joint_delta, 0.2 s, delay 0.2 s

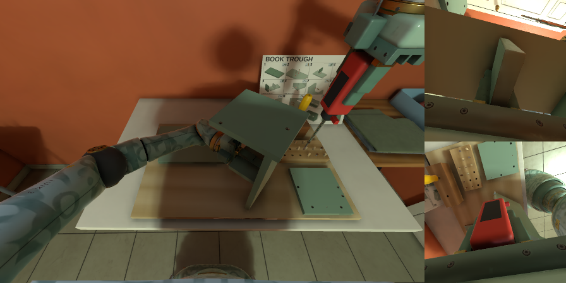R joints 146 50 -115 109 -96 114 -74, 419 -249 384, 1 1 -100, -100 1 -1, 42. L joints 66 6 -84 59 -50 89 139, 387 -130 166, -63 -77 2, 0 2 100, 15. Torso joints 323. Base. Head 0 50. Camera 149 0 554, 64 0 -77, 0 -100 0

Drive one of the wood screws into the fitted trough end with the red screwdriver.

R590465556488544623486490 L500500501501500499497485 B500500500
